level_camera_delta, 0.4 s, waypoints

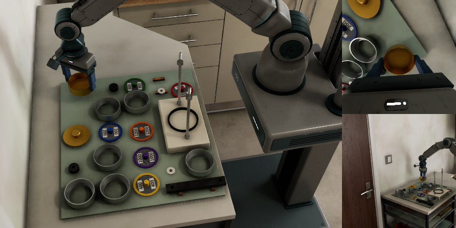R -280 983 964, 0 100 -1, -90 0 44, 79. Base. Camera 1059, 0 76 65, 100 0 0

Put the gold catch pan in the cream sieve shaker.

R587461452500500500490 B500500500
